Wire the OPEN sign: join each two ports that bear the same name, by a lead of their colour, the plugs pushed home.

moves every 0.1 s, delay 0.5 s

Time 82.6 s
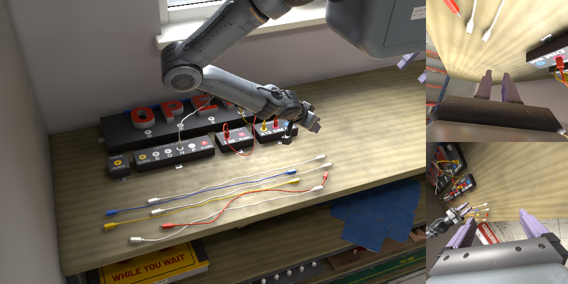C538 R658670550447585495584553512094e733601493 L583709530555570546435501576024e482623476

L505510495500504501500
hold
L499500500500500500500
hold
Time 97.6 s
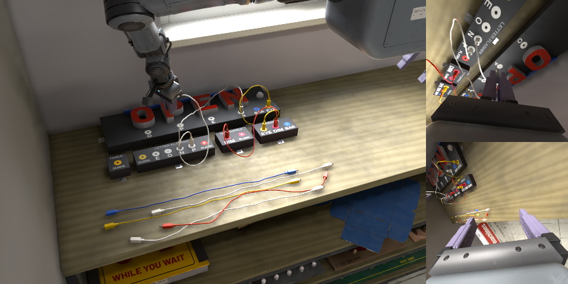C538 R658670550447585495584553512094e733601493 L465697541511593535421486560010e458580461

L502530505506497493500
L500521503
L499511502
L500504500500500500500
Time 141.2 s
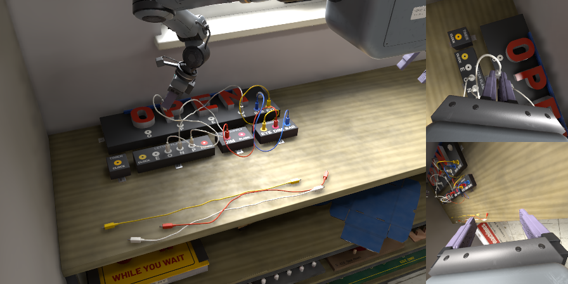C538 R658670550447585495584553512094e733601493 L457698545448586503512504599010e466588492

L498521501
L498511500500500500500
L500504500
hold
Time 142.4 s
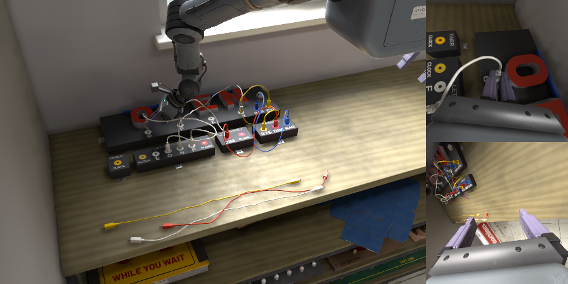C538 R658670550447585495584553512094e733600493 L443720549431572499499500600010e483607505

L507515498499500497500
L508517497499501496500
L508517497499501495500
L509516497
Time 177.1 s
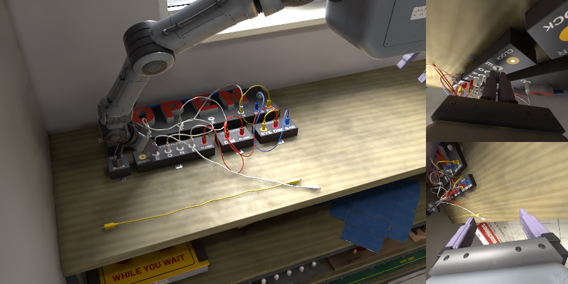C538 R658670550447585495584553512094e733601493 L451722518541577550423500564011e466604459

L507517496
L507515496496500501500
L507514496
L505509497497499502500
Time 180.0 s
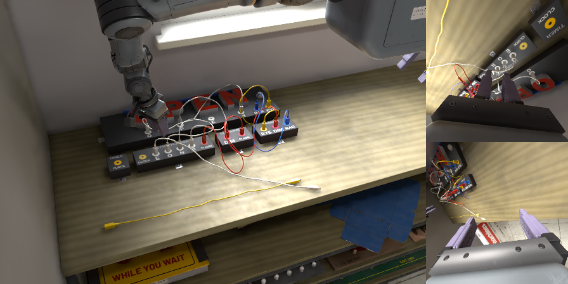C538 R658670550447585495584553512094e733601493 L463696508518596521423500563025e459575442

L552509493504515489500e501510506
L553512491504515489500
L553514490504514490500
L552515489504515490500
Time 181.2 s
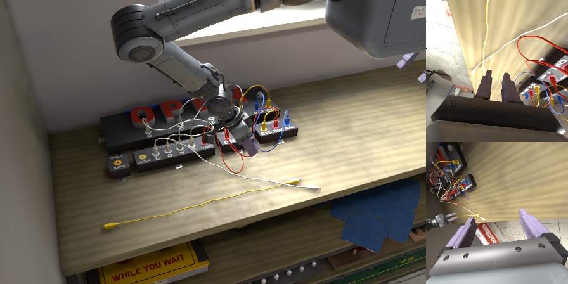C538 R658670550447585495584553512094e733600493 L532709498548587507469509595025e462595454

L545515489503513491500
L536512491502509494500
L525508494502505497500
L512504497
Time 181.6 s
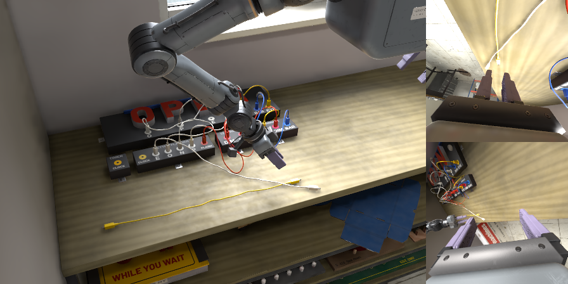C538 R658670550447585495584553512094e733601493 L555716493562579500493506600025e468608462

hold
L499500501
hold
L500502500500500500493
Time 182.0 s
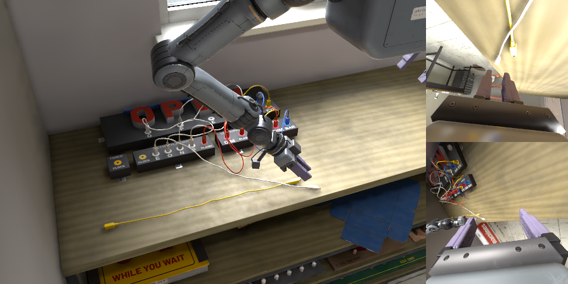C538 R658670550447585495584553512094e733601493 L574723488571570491512501599025e478620470

L502512499
L503522499
L503522499
L502517500
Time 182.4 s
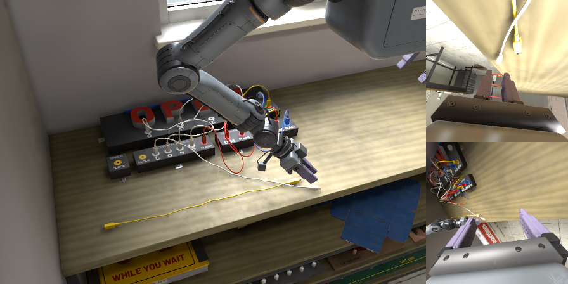C538 R658670550447585495584553512094e733601493 L577724487571570490513500599025e480622470

L500510500500500500500
hold
hold
L500499500500500500482
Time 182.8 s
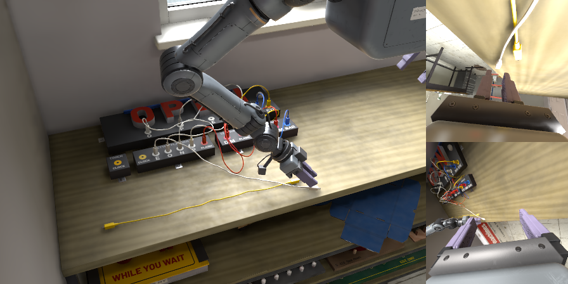C538 R658670550447585495584553512094e733601493 L578729487571570490514500599025e482625471

hold
hold
hold
hold
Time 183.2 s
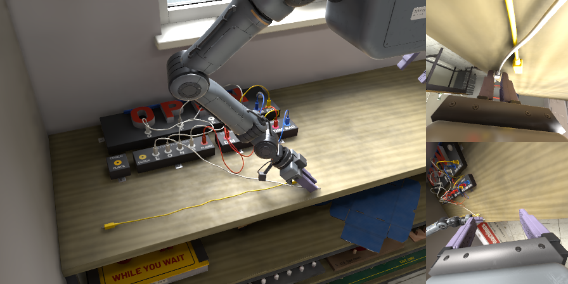C538 R658670550447585495584553512094e733601493 L578734487571569490514500599018e485627472

hold
L498488502500500501500
L496474505501501503500
L493463508504502508500e479478501
L491456510506504512500
L488454512507504514500
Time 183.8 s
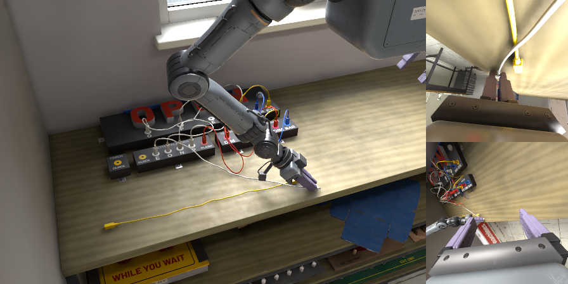C538 R658670550447585495584553512094e733601493 L578734487571569490514500599011e485627472

L484456516508504514500
L478462523508505515500
L472470531508505516500
L467480536508504516500
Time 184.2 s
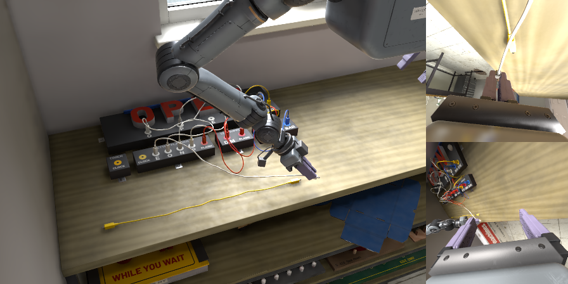C538 R658670550447585495584553512094e733601493 L576721489565576492516497599011e479621471

L464490538508504516500e496485521
L462495539508504516500e499487522
L462497540508505516500e500490520
L462498540508505516500e502492519
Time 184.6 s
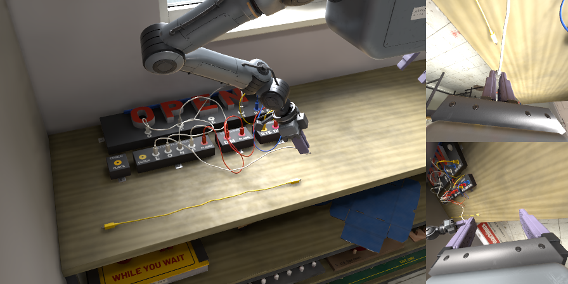C538 R658670549447585495584553512094e733601493 L568703498546589498524490597011e472611473

L462498539508504516500e503492519
L462498539507504517500
L463498539506504517500
L463497540506504517500
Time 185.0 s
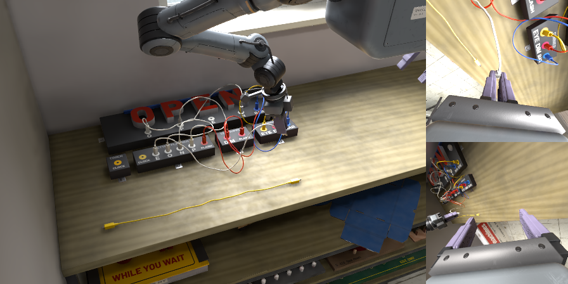C538 R658670550447585495584553512094e733600493 L552698515523597508533485593011e469604481

L462497539506504517500
L462497539507504517500
L462499539507504517500e507494517
L462504539506504517500
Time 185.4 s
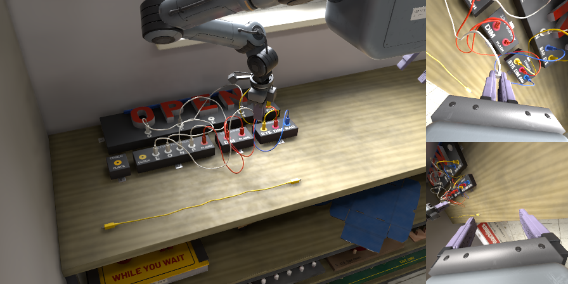C538 R658670550447585495584553512094e733601493 L535697532500598518544484589011e470601490

L464511538506505517500
L469524532506505517500
L476535524506504516500
L484539516506503514500
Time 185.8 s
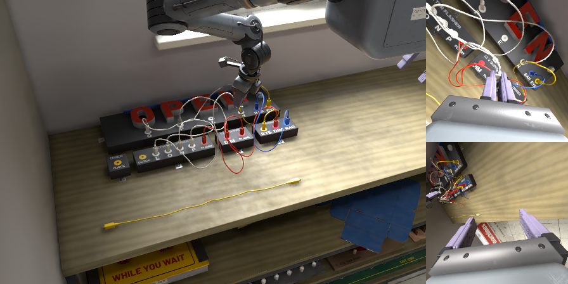C538 R658670550447585495584553512094e733601493 L518696549477593528552488584010e473599497

L491538509505503511500
L495530505503503507500
L498521502
L500511500
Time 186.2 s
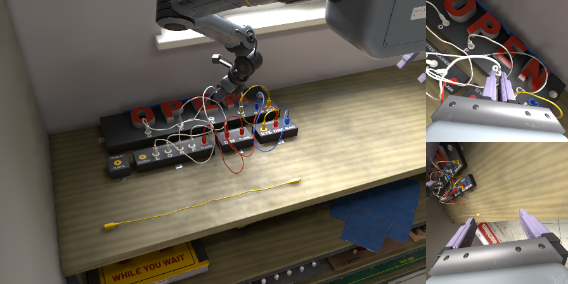C538 R658670550447585495584553512094e733601493 L503704565456582537560496580010e478599505

hold
hold
L500500500
L500501500
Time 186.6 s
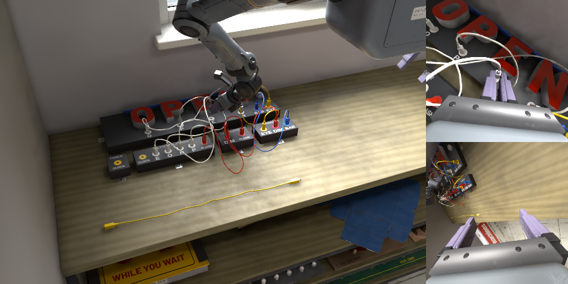C538 R658670550447585495584553512094e733601493 L499718569446572544564500577010e488606512

L499504500502500502500
L500506500503500504500
L501506499
L500505499
L500506499
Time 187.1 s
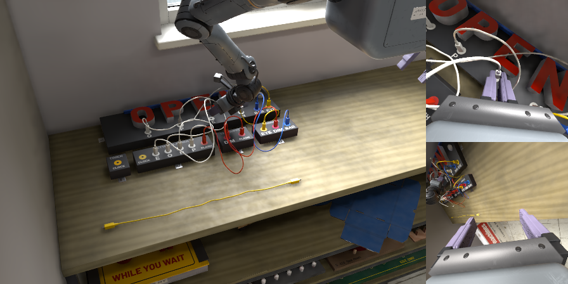C538 R658670550447585495584553512094e733601493 L499720569447572544564500577010e490607513

L502509497499500499500
L503513495497500498500e506504502
L503516494
L504518492496501497500
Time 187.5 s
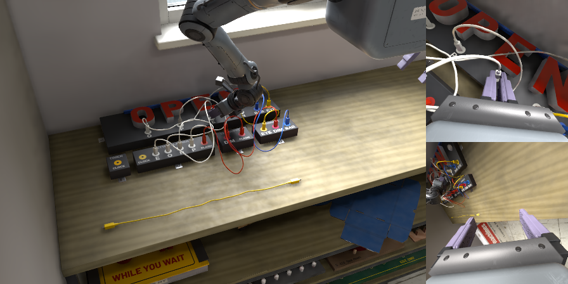C538 R658670550447585495584553512094e733601493 L499722569444569546564500577010e492609513

L504518491
L505518491495501496500
L504517492495500496500
L503511494497500497500
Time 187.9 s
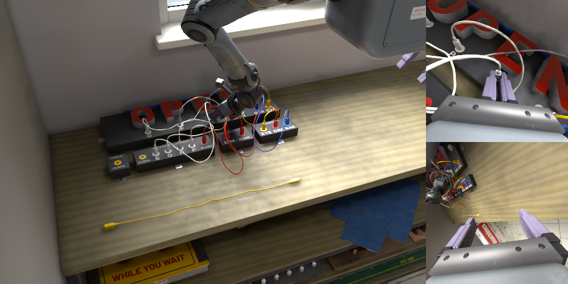C538 R657670550447585495584553512094e733600493 L499724569444569546563501577010e494610514

L502506497498500498500
L502505497499500498500
hold
hold
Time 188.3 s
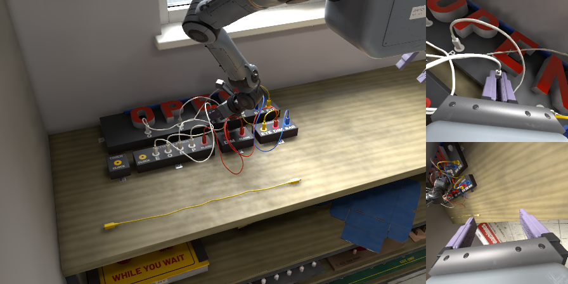C538 R657670550447585495584553512094e733601493 L499724569443568546564501577011e495611514

hold
L501502498499500499500
L501501499500500499510
L500500500500500499506
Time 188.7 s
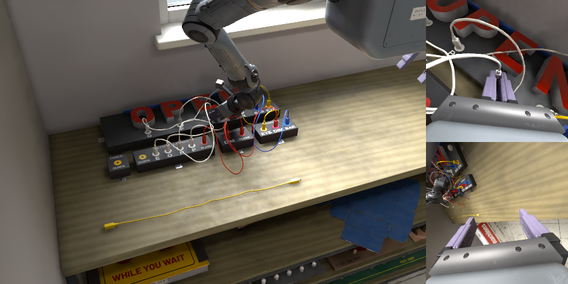C538 R658670550447585495584553512094e733601493 L499724569443568546563500577011e494611514

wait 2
L500500500500500500500
L500500500
L502499499500500500508
L508490493
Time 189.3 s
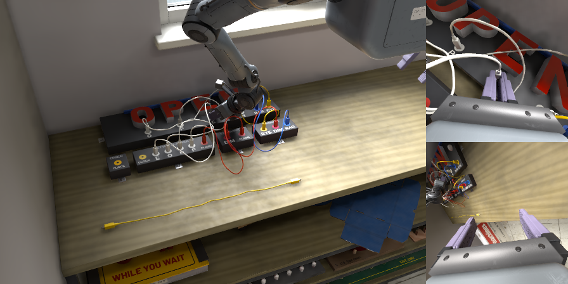C538 R658670550447585495584553512094e733601493 L499724569444568546563500577010e494611514

L514480488500500499500
L516472486499497494500
L514467488499495488500
L510464491499494484500
L508464493499493483500e472486475
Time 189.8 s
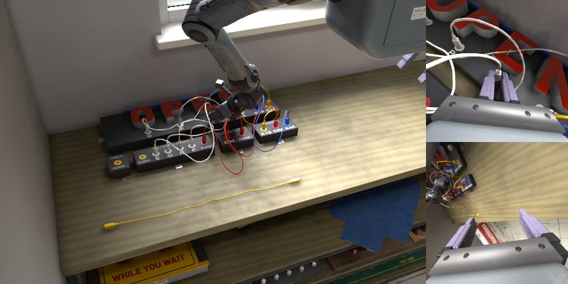C538 R658670550447585495584553512094e733601493 L499724569444569546563500577016e494611514

L511469488499493483500
L516475481499493483500
L520485474498493483500
L522492472498493483500
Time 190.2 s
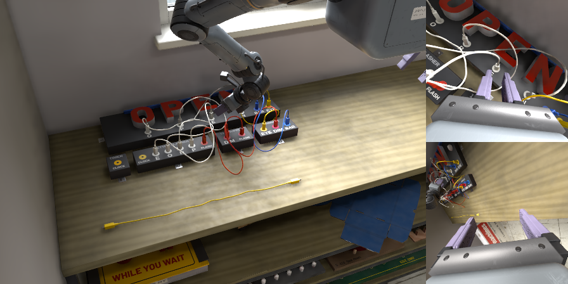C538 R658670550447585495584553512094e733601493 L506713564449574544560495580024e485606508

L524497471499493483500
L524500471499493483500
L524502470499494483500
L524502470499494483500e490495474
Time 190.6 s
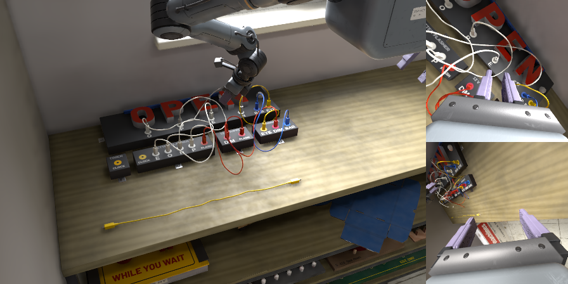C538 R658670550447585495584553512094e733601493 L511699558466586538549481585024e474601496

L523503470498493483500e492495476
L524503470498493483500e493496476
L524505471497494483500e495499477
L524507471495494483500
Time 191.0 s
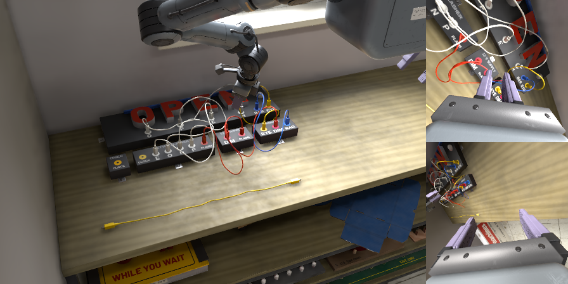C538 R658670550447585495584553512094e733601493 L521696545485593534533473590024e469601486

L523509472495493484500
L523512472495493484500
L523515472495494483500
L521517474495494484500
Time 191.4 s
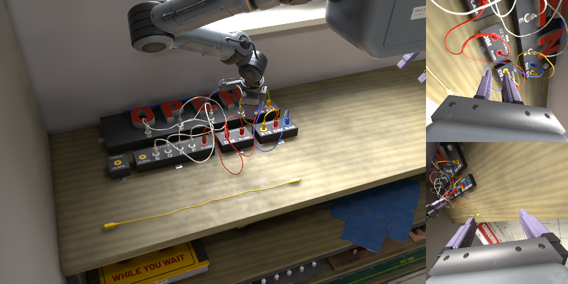C538 R658670550447585495584553512094e733601493 L531697532506595531516468594024e465599475

L520520475495493484500
L521522476495493483500
L520522476495494483500
L520522476495494484500
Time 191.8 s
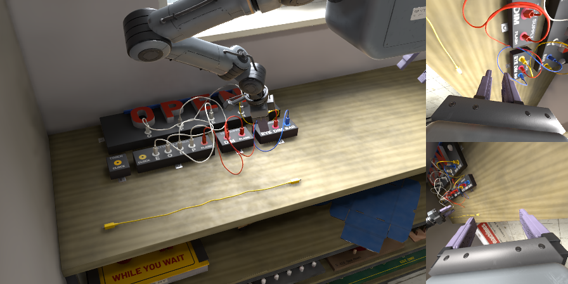C538 R658670550447585495584553512094e733601493 L542701519527593526498474596024e465600466

L520523477495493484500e510516496
L520522477495493485500e512517498
L516519481497495489500
L512515484498497493500
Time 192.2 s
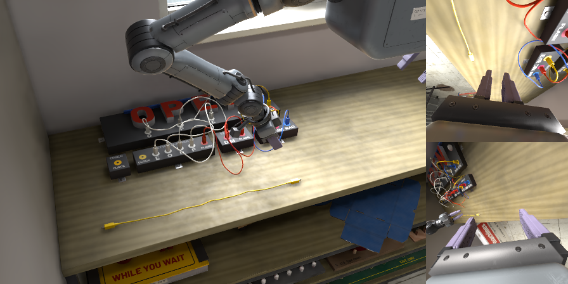C538 R658670550447585495584553512094e733601493 L551710508547585523483484597024e467605461

L507508492499499496500
L502502498
hold
hold
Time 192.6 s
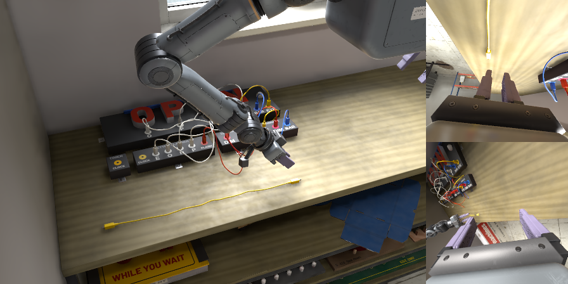C538 R658670550447585495584553512094e733600493 L560720498564574522471497596024e471612459

L502512501500499501493
L504523502
L505523501
L502517501
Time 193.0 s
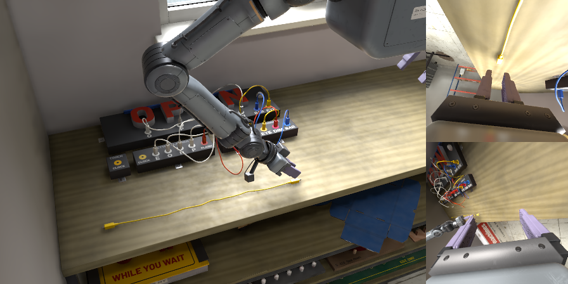C538 R658670550447585495584553512094e733600493 L564724494569569523468501595024e474616458

L500510500
L500503500
hold
L499500500500499500482
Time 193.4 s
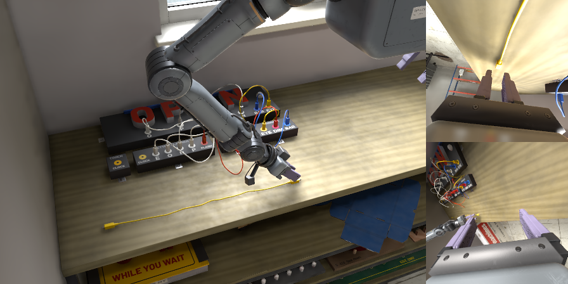C538 R658670550447585495584553512094e733600493 L564729494568570523467500595024e477619458

L499500500
L500500500500500500500
L500500500
hold
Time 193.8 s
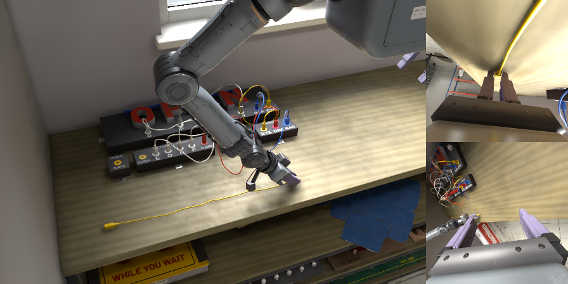C538 R658670550447585495584553512094e733600493 L565734494568570523467500595017e479622459

hold
L496488500500501501500
L492474501500501503500
L487463501500503507500
L486458501499505510500
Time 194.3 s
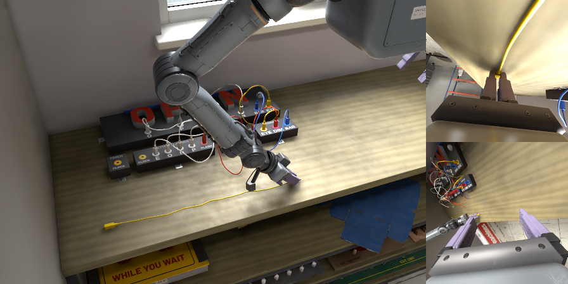C538 R658670550447585495584553512094e733600493 L565734494568570524467500594011e479622459

L482455502499506512500e477465498
L476456503499507513500
L467462503498507513500
L459469504498507514500
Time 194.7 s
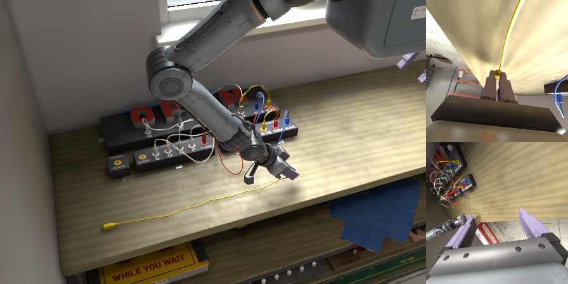C538 R658670550447585495584553512094e733600493 L563726495565572523468499595011e476618458

L452480505499507514500
L448489505499507514500
L446495505498507514500
L444498506498507515500
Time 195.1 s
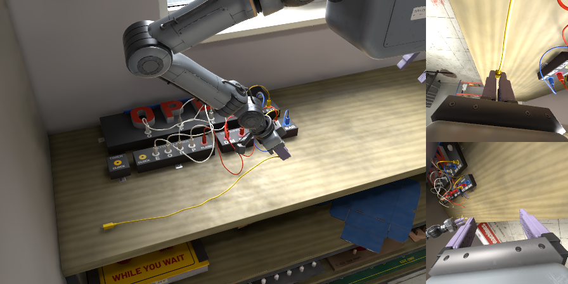C538 R658670550447585495584553512094e733601493 L553707495552584516478495597011e466603456

L444499506499507515500
L444498505499507515500
L444498505498507515500
L444498506498507515500
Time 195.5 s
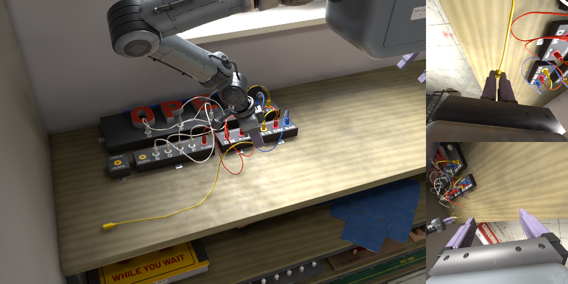C538 R658670549447585495584553512094e733601493 L532699497535593510490493599011e461590452

L444498506499507515500
L444498505499507515500e498491501
L444498505499506515500e499494501
L444498506500505515500e500497497
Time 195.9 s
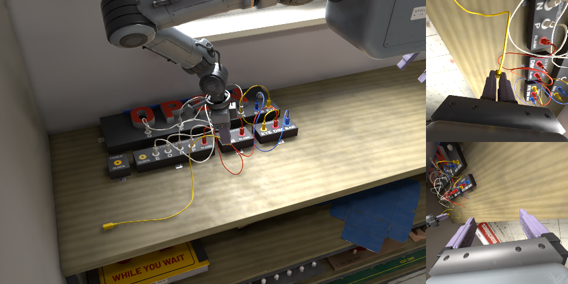C538 R658670549447585495584553512094e733601493 L507698500514599505502495600011e459583450

L445498504501502516500e500497496
L444498505503501517500e500496497
L444498506503500517500
L444499505503500516500
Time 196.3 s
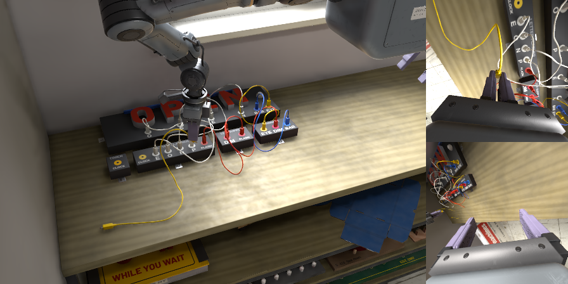C538 R658670549447585495584553512094e733601493 L482697502492600503513498599011e459580450

L446504505503500516500
L448512505503500516500
L457525505503500516500
L466535503503500515500
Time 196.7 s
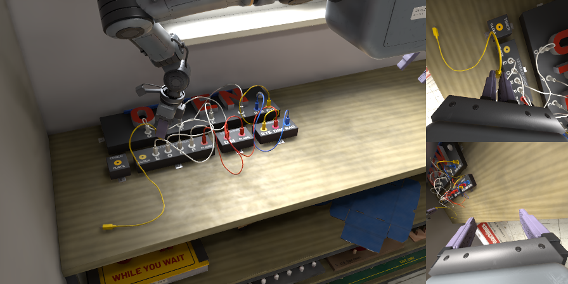C538 R658670550447585495584553512094e733600493 L457696504468595505517500599011e459578448

L479539502503500513500
L488538502502500511500
L494530501501500507500
L498521500
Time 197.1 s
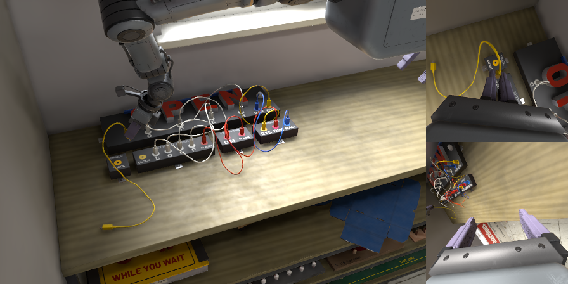C538 R658670550447585495584553512094e733601493 L433700507446584509516500599011e459580450

L499511500
L500504500
hold
hold
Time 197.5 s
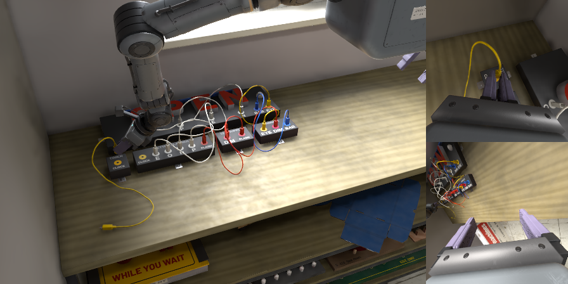C538 R658670550447585495584553512094e733601493 L424716507432572511516501599011e462594459

L501504500501501500500
L501506500501501501500
L501506500
L501505500e502504505
L502506500499500499500e502503506
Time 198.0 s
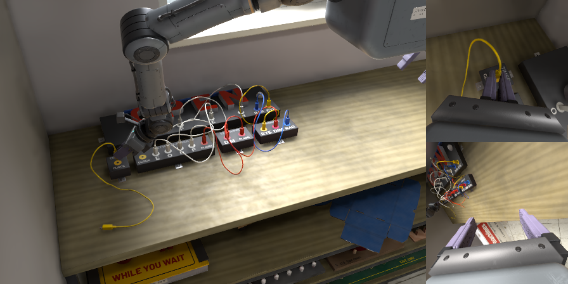C538 R658670550447585495584553512094e733601493 L424720507431572511516500599011e464598462

L505509501499501498500e502504506
L508513500499501497500
L512516500498501496500
L514516500498501495500
